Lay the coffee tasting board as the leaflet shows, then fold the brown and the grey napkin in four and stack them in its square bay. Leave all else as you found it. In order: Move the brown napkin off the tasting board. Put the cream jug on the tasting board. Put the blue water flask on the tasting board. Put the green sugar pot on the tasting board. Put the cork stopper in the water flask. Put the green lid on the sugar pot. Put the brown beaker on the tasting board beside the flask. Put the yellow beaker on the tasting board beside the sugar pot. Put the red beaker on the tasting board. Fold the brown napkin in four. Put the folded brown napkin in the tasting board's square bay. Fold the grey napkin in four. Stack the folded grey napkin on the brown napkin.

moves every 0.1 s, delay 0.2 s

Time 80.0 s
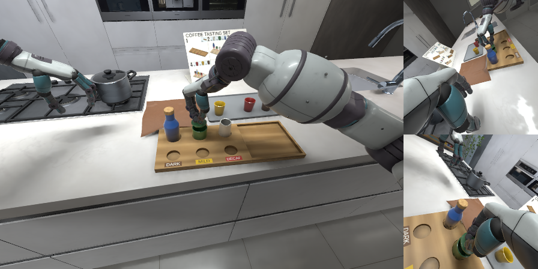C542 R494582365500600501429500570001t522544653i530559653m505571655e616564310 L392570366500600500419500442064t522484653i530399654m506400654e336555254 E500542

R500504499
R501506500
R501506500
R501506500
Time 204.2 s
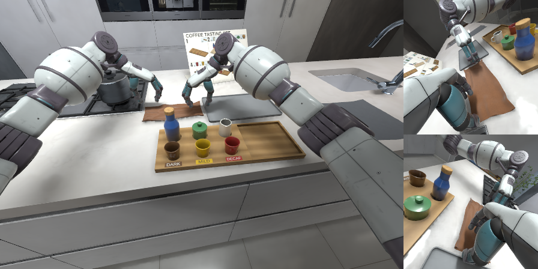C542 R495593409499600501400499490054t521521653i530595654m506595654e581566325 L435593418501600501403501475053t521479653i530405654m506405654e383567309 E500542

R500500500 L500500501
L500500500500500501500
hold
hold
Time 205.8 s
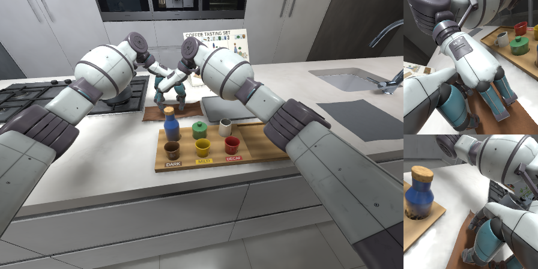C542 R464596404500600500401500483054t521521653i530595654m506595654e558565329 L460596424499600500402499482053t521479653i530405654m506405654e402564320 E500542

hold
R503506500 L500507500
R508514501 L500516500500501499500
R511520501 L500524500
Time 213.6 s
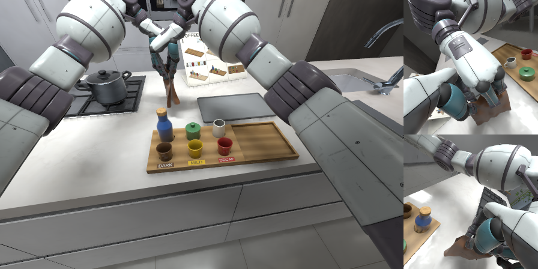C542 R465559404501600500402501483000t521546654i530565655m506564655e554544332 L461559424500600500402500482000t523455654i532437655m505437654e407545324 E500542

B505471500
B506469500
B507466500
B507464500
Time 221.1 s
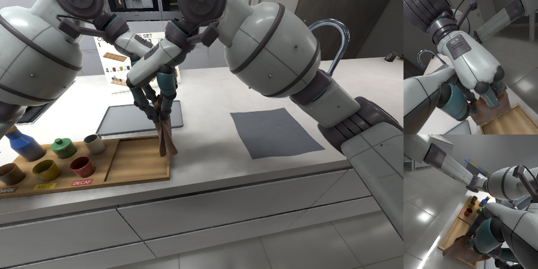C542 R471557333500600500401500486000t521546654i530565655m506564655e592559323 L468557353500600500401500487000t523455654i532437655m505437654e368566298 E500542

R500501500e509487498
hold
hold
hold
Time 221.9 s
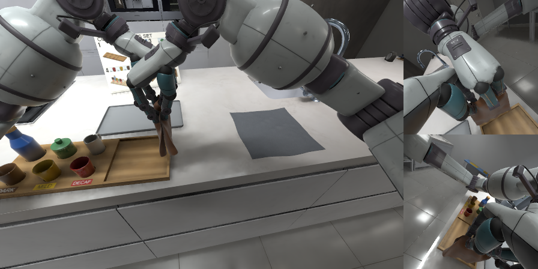C542 R471558333500600500401500486000t521546654i530565655m506564655e597550323 L468558353500600500401500487000t523455654i532437655m505437654e367567297 E500542

R474536497 L473535497
R470531496e480513505 L470531496
R468529495 L469529495
R468529495 L468529496
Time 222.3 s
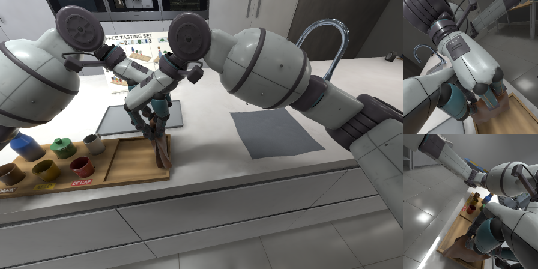C542 R464573332500600499401500487000t521546654i530565655m506564655e593559323 L461573352500600500401500486000t523455654i532437655m505437654e361574288 E500542

R468530496 L468530496
R468530496 L468530496500500501500
R468529496 L468529496
R470528495e477513502 L469528496
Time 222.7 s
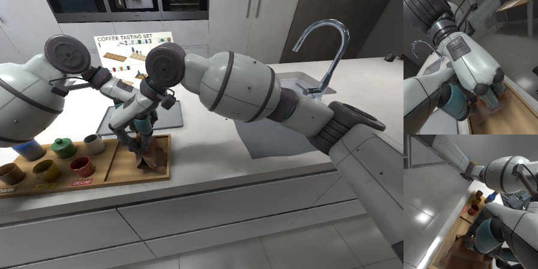C542 R449587330500600499401500487000t521546654i530565655m506564655e580566325 L447587350500600500401500486000t523455654i532437655m505437654e351577272 E500542

R473525496e479510502 L473525496
R478520497t504530488i499480491 L479520497i496521491e488497480
R488511498t503521492i499488494m500496496 L488511499t501479492i497513494m501502497
R496504499t502504497i500503498m500507498 L496504500t499496497i498496499m501491500
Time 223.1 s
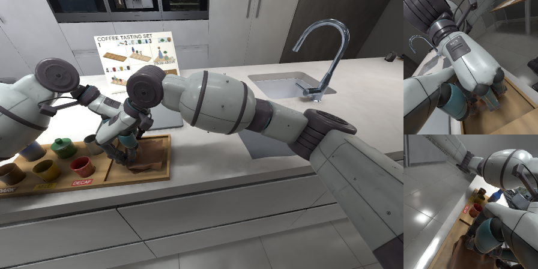C542 R438597328500600499401500487000t521546654i530565655m506564655e573570326 L436597348500600500401500486000t523455654i532437655m505437654e346578264 E500542

R501500500t501491500i500515501m500512500 Lt499507499i499485499m501484500
Rt501488501i501514500m500515501 Lt499511500i499483499m500485500
Rt500486501i500512500m500512501 Lt499512502i499485500m500490501
Rt500494500i500504499m500505500 L499500500t500505501i499494500m500497501
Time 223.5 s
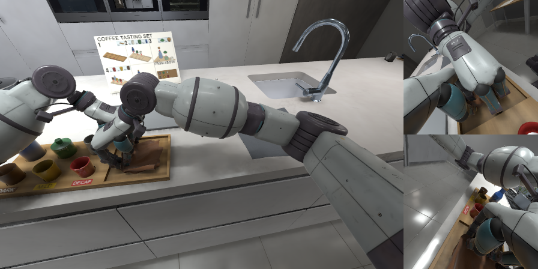C542 R435600328500600499401500487003t521547652i530571654m506570653e570571326 L433600348500600500401500486003t522454652i530432654m506428654e344577261 E500542

Rt500499500i500501500
R500499500i500499500 L500498500i500501500
R500493500 L501493500
R501486501 L501486500
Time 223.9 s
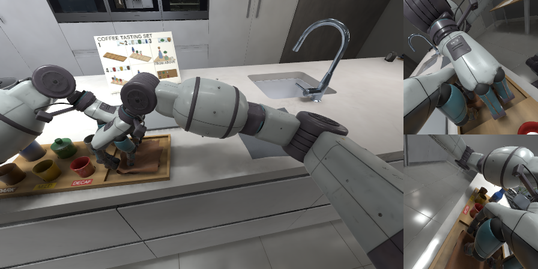C542 R435599328500600499401500487026t521535653i530581654m506581655e571571326 L433600348500600500401500486025t521465653i530419654m506419655e344577261 E500542

R503480501 L503481500i500501500
R507481501 L507481501
R515489502 L515489502
R519501503 L519500503
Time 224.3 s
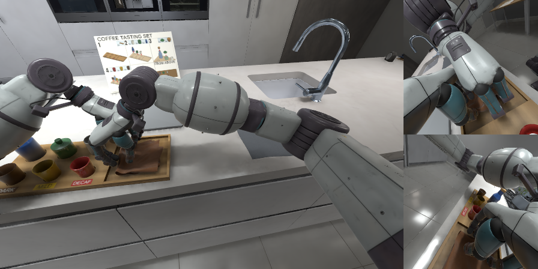C542 R436595328500600499401499487025t521536653i530581654m506581654e571569327 L433595348500600500401500486025t522465653i530419654m506420655e345576262 E500542

R511513501 L512513501
R499521500 L499521500
R494521499 L493524499
R495516499 L494522499
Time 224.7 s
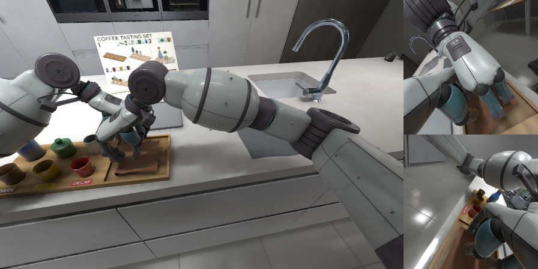C542 R441594329499600500401499487025t521536653i530581654m506580654e575569326 L439594349499600500401499486024t522465653i530420654m506420655e347577266 E500542

R499509499 L499514500
hold
hold
hold
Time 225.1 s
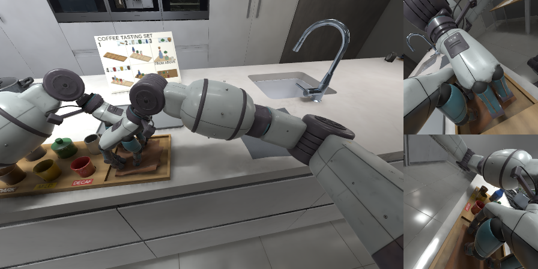C542 R440601328500600499401500487025t521536653i530581654m506580654e575573325 L437602348500600500401500486024t522465653i530420654m506420655e347580263 E500542

hold
hold
R500500501 L499500500
R500501501
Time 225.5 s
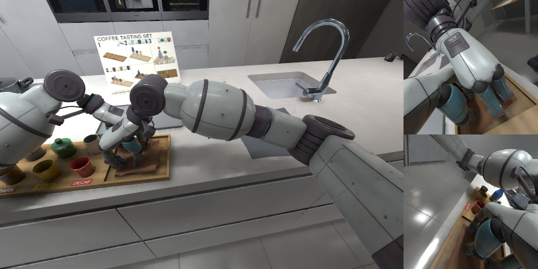C542 R440601328500600499401500487025t521536653i530581654m506580654e575573325 L437602348500600500401500486024t522465653i530420654m506420655e347580263 E500542

hold
hold
hold
R500494500e500493502 L500494500t500502500i500498500m500498500
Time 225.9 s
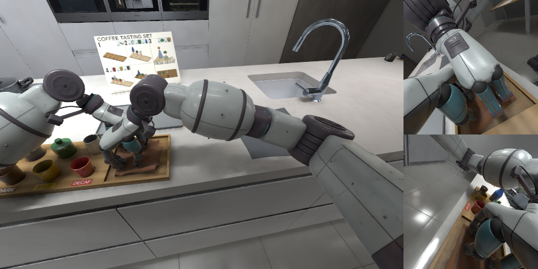C542 R440601329500600499401499487025t521536653i530581654m506580654e575573325 L437602348499600500401500486024t522465653i530420654m506420655e346580263 E500542

R500488500 L500485500
R500481500 L500474500t500505500i500495500m500495500e499489506
R501481500 L499467501t500507500i500492500m500492500
R507485503500500503500 L495467506t500510500i500490500m500490500
R515493506499499507500 L491470512t500510500i500490500m500490500
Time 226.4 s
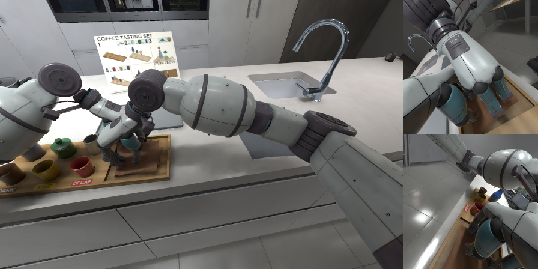C542 R440596329500600500401499487025t521536653i530581654m506580654e574569326 L437595348500600500401500486031t521468653i530417654m506416655e346576265 E500542

R524498510499499511500 L485467520
R528498513499500513500 L481463526500499500500
R526500515499500512500 L481466525500493500500
R521503517498500509500 L483474520500486500500
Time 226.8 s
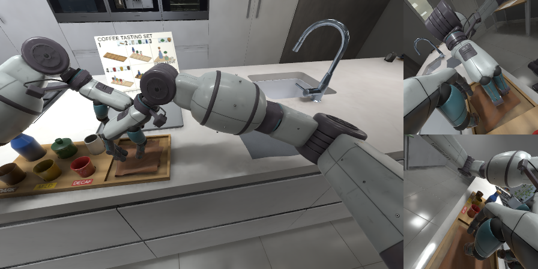C542 R445593331491600499401491486025t521536653i530581654m506580654e582573323 L433584353500600500401500486051t521478653i530406654m506406655e348573270 E500542

R514507520499500505500 L483480516500481500500
R510509523 L483482516500480500500
R507509523e503501499 L484483517500480500500e494487496
R506508520e501499500 L485483518501481500500
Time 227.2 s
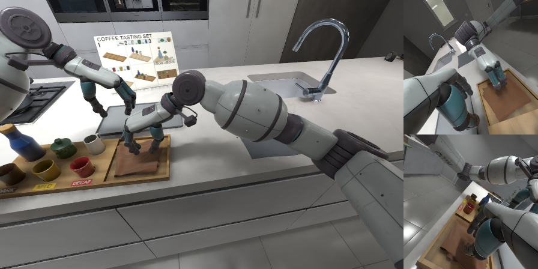C542 R453593338478597497403478487025t521536653i530581654m506580654e593580317 L426572361500600500405500470053t521479653i530405654m506405655e348569273 E500542

R503505511e500499500 L485483518501481500500
R501501504500500500500 L485484516501482500500
L487487513501485500500
R500500500 L490491509501489500500
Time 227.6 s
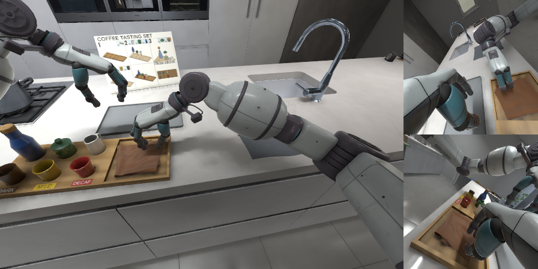C542 R455596345478597497403478487025t521536653i530581654m506580654e593581316 L419565369500600500416500445053t521479653i530405654m506405655e346564272 E500542

L495496505
hold
hold
hold
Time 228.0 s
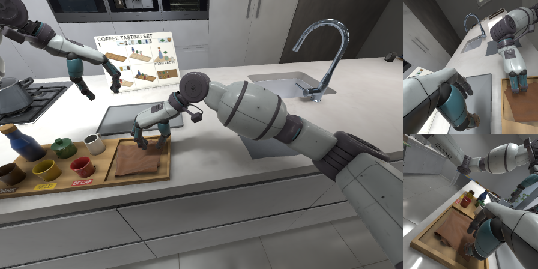C542 R455596345478597497403478487025t521536653i530581654m506580654e593581317 L415561373501600500426501432053t521479653i530405654m506405655e346562272 E500542

R500501500
R500508500
R501515500
R501513500
R500506500
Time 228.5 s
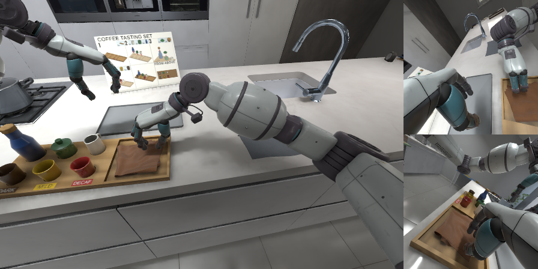C542 R455598345478597497403478487025t521536653i530581654m506580654e594582316 L415561373500600500426501433053t521479653i530405654m506405655e346562272 E500542

R499502500
hold
hold
L500500501
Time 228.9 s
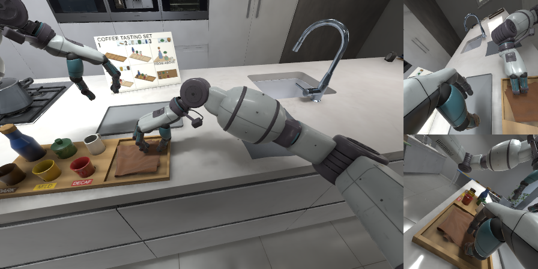C542 R455601346478597498403478487024t522536653i530581654m506580654e594583316 L415561373500600500426501433053t521479653i530405654m506405655e345562272 E500542

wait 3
R499502502
R497501504
R495501507
R494501509t498499500
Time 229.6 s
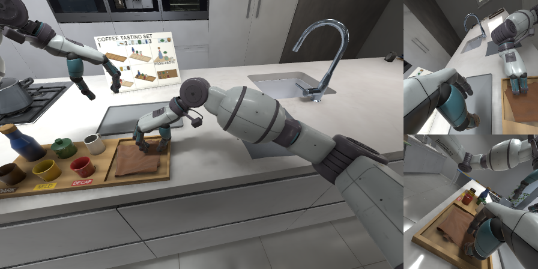C542 R455601346478598497403478487024t522536653i530581654m506580654e593583316 L415561373500600500426501433053t521479653i530405654m506405655e346562272 E500542

R494501510
R494501510
R494501509
R495501508
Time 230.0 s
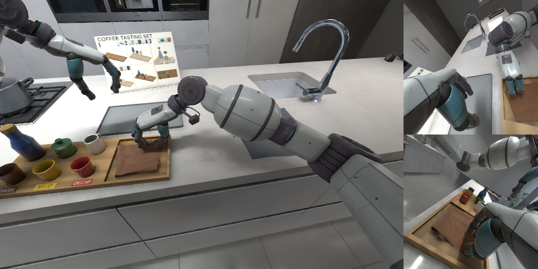C542 R453601350478597497403478487024t522536653i530581654m506580654e590583317 L415561373500600500426501433053t521479653i530405654m506405655e346562272 E500542

R496501506
hold
hold
hold
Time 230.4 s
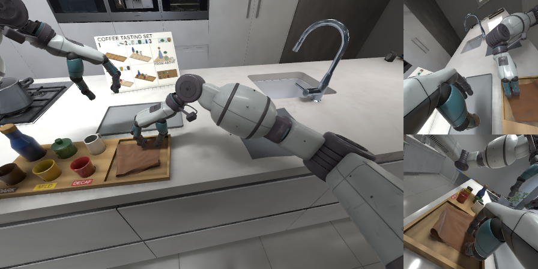C542 R451601352478597497403478487024t521536653i530581654m506580654e588583318 L415561373500600500426501433053t521479653i530405654m506405655e346562272 E500542

R500491500
R500484500t499497500i500502500m500502500
R498482499500498497500t500494500i500505500m500505500
R496489497501496492500t501491500i500508500m500509500
R493490495502494487500t501490500i500510500m500511500
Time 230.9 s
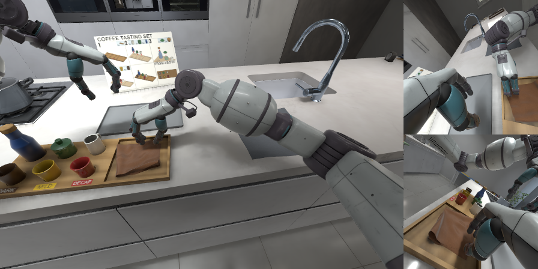C542 R451596352479598497403479486029t520533653i530582654m506582654e587580319 L415561373500600500426501433053t521479653i530405654m506405655e346562272 E500542

R491491493502493485500i500508500
R487493486502494488500
R485498481502497492500t500498500
R485502477e487492505
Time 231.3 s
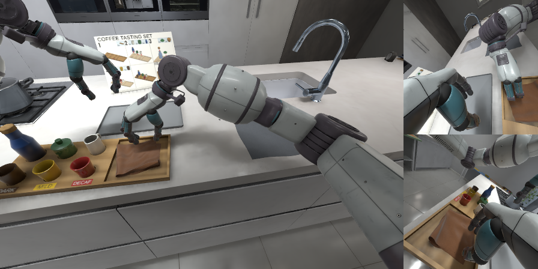C542 R448593349497600499403496477049t521524653i530593654m506593654e578570325 L415561373500600500426501433053t521479653i530405654m506405655e346562272 E500542

R486503479
R491503487
hold
hold
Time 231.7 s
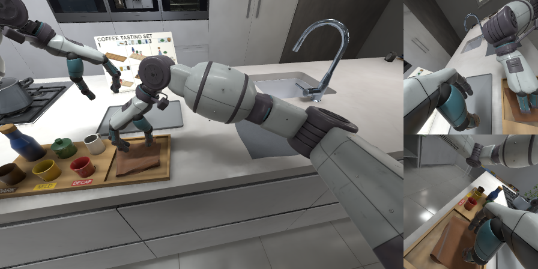C542 R443594341500600500403500477050t521523653i530593654m506593654e574568326 L415561373500600500426501433053t521479653i530405654m506405655e346562272 E500542

R500499500
hold
hold
hold
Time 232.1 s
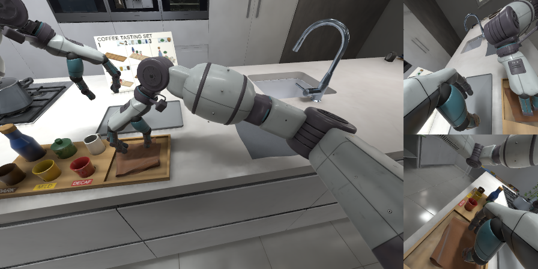C542 R443594341500600500403500477050t521523653i530593654m506593654e573568326 L415561373500600500426501433053t521479653i530405654m506405655e346562272 E500542

R501500500
hold
hold
hold
R500501500
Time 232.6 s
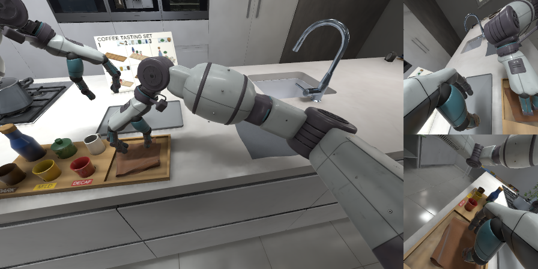C542 R443594341500600500403500477050t521523653i530593654m506593654e574568326 L415561373501600500426501433053t521479653i530405654m506405655e346562272 E500542

R499508500
R499516500
R500520499499499500500
R500518500
R500513500
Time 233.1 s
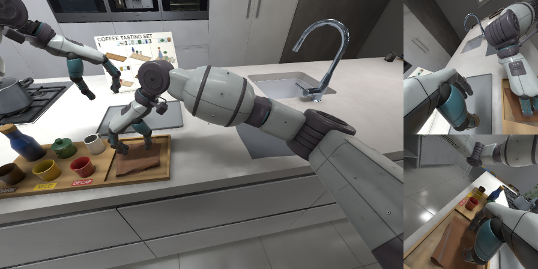C542 R443598341500600500403500477050t521523653i530593654m506593654e574571326 L415561373500600500426501433053t521479653i530405654m506405655e346562272 E500542

R500506500
R500503499
R500503500
R500503500
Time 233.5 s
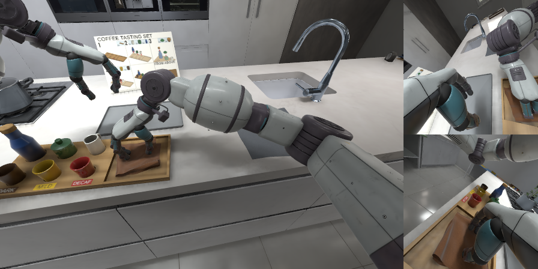C542 R443602341500600499403499476050t521523653i530593654m506593654e574573325 L415561373500600500426501433053t521479653i530405654m506405655e346562272 E500542

hold
hold
Rt501500500
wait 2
R501503500500501500500
R501503499500503500500
R502503499500505500500
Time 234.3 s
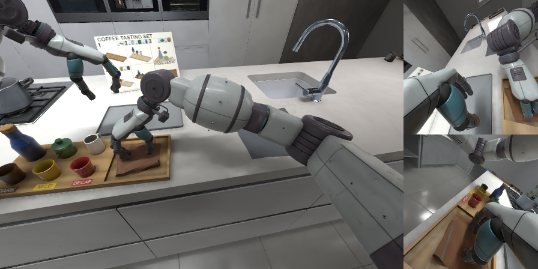C542 R443602341500600500403500476050t521523653i530593654m506593654e574573325 L415561373500600500426501433053t521479653i530405654m506405655e346562272 E500542

R504503498500507500500
R505503497500509500500t502500500
R505503497500509500500i500500501
R505503497499509500500m500500501
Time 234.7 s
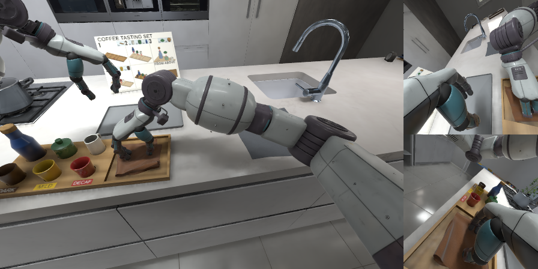C542 R444602340499600500401500485050t521523653i530593654m506593654e577574324 L415561373501600500426501433053t521479653i530405654m506405655e346562272 E500542

R505503497499508500500
R504503498500506500500
hold
Rt500499501
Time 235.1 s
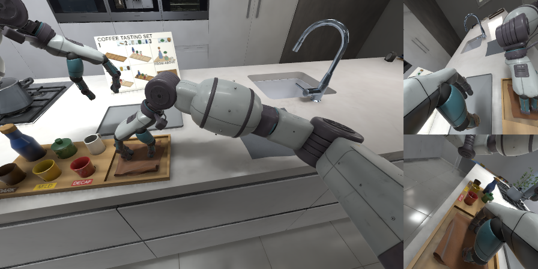C542 R445602339499600500400499495050t522523653i530594655m506594655e579574324 L415561373501600500426501433053t521479653i530405654m506405655e346562272 E500542

Ri500498499
Rm500499500
Rt500498500
Rm501499499
R500500500i500501500
R500495500
R500489500t500498500
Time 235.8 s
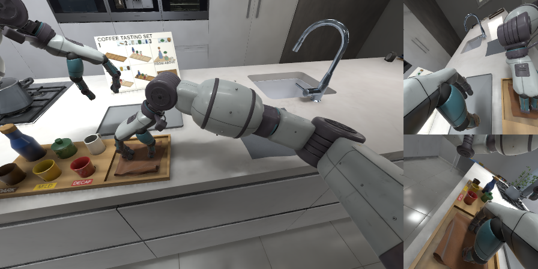C542 R446602339499600500400499496049t522524653i530592654m506593655e580574324 L415561373500600500426501433053t521479653i530405654m506405655e346562272 E500542

R506487504499499503500t500499500m499501500
R513490508499496506500t500501500
R519495512499494509500
R521497514499493510500
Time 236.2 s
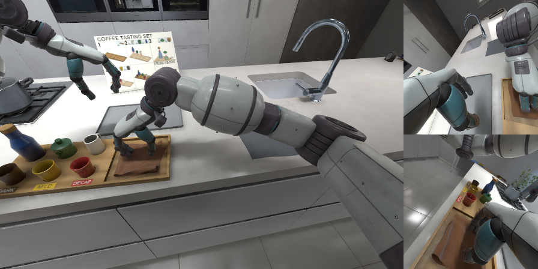C542 R446598339498600500400498496051t522522653i530593654m506593654e581573324 L415561373501600500426501433053t521479653i530405654m506405655e346562272 E500542

R515498511499495507500
hold
hold
R499501499500500500500
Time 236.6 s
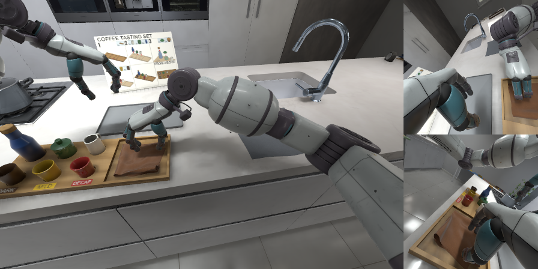C542 R453596344486599498402486487050t522523653i530593654m506594654e588578319 L415561373500600500426501433053t521479653i530405654m506405655e345562272 E500542

hold
hold
R503506503
R506514505500500501500
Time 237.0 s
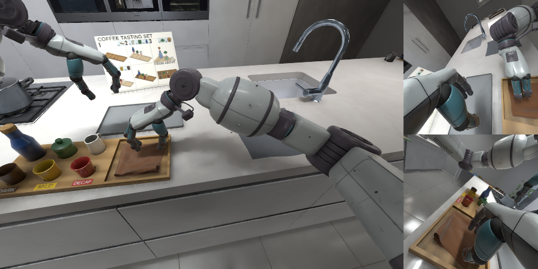C542 R453596344486599498402485487050t522523653i530593654m506594654e589578319 L415561373501600500426501433053t521479653i530405654m506405655e346562272 E500542

R506515504
R503509501
R500502500
Rt499499500
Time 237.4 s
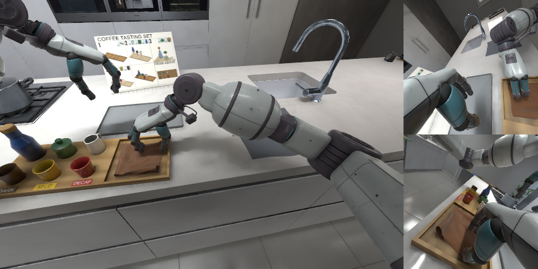C542 R455601345485599497402485487050t522523653i530593654m506594654e591581318 L415561373501600500426501433053t521479653i530405654m506405655e346562272 E500542

hold
hold
hold
R499502501t499499500
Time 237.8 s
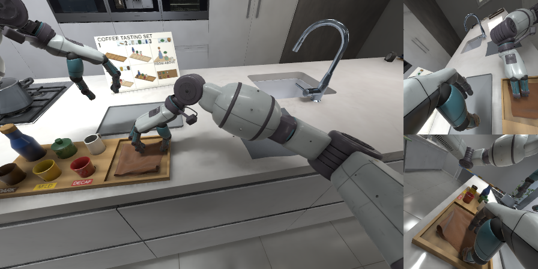C542 R455601345485599498402485487050t522523653i530593654m506594654e591581318 L415561373500600500426501433053t521479653i530405654m506405655e346562272 E500542

R497501503
R495501506
R494501508t499499500
R494501509
R495501508
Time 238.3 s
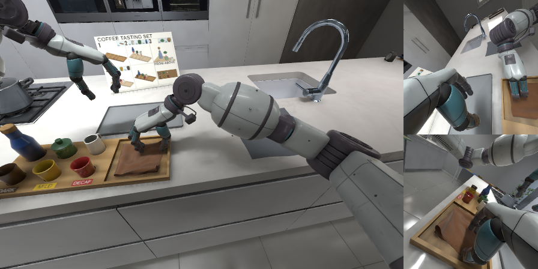C542 R454601346485599498402485487050t522523653i530593654m506594654e589581318 L415561373500600500426501433053t521479653i530405654m506405655e346562272 E500542

R495501506t498499500
hold
hold
Rt498500500
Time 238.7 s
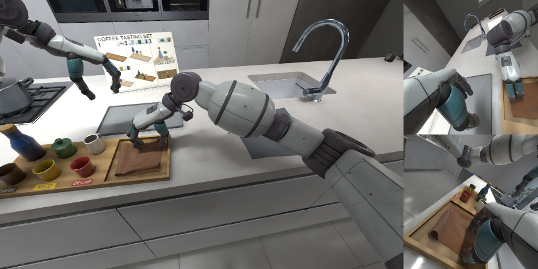C542 R452601349485599497402485487051t522522653i530593654m506594654e586581319 L415561373500600500426501433053t521479653i530405654m506405655e346562272 E500542

hold
hold
Le495488496
Rt499501500 Le491479492
Le490476490
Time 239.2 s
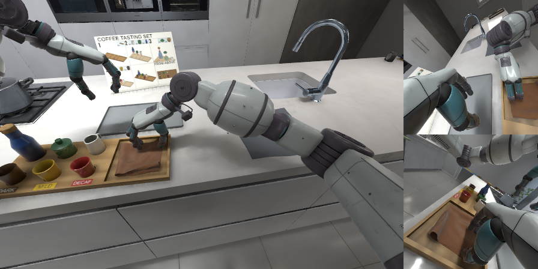C542 R452601349485599498402485487051t521522653i530593654m506594654e586581319 L415561373501600500426501433053t521479653i530405654m506405655e346562272 E500542

Le491479490
Le493480492
L500501500e494481493
Le495481494
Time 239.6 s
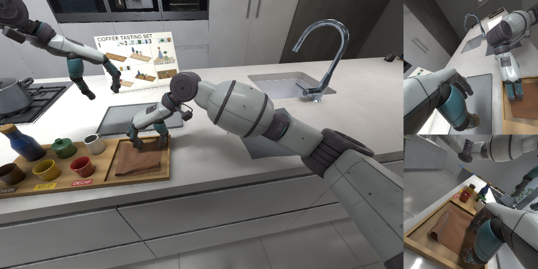C542 R452601350485599498402485487050t521523653i530593654m506594654e586581319 L415561373500600500426500433053t521479653i530405654m506405655e342553269 E500542

Le495481493
L499500500e496484494
Le497490495
Rt501500500
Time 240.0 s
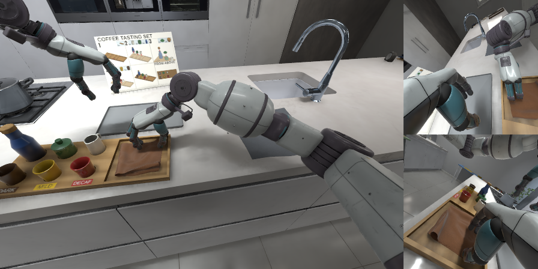C542 R452601350485599498402485487050t521523653i530593654m506594654e586581319 L416561373500600500426500433053t521479653i530405654m506405655e340546266 E500542

R500501501t501500500
hold
hold
R500493500t500499500i500501500
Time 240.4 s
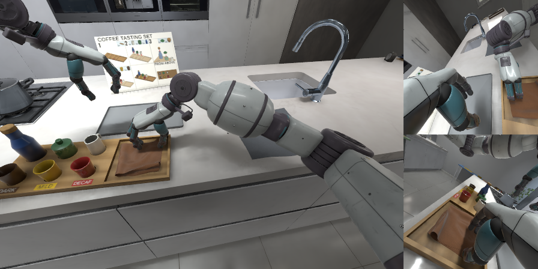C542 R452601350485599498402485487050t521523653i530593654m506594654e586581319 L415561373500600501426501433053t521479653i530405654m506405655e340543265 E500542

R500484500t500497500i500502500m500502500
R500472500
R501467500 L502499500500499500500
R506471502500503500500 L509497500500497500500
